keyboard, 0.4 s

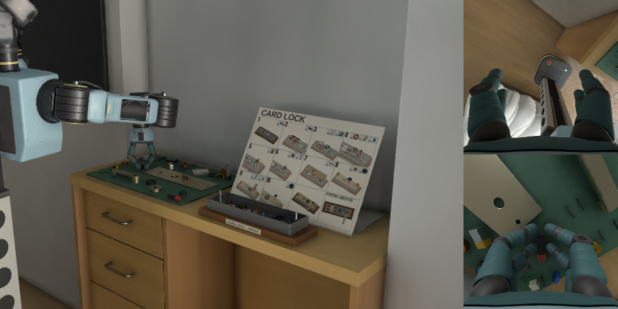R -311 587 1935, 1 100 -9, -99 0 -15, 10, tips 19 -13 132, 19 14 131, -19 16 132, -19 -14 131. L -745 357 1985, 0 100 0, 98 0 -17, 112, tips 19 66 131, 19 -66 131, -19 -66 131, -19 66 131. Base. Camera 613, 0 27 96, 100 0 0

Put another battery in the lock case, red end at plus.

R> x8 thumb 0 3 -1 index 0 -3 -1 middle 0 -3 -1 ring 0 3 -1
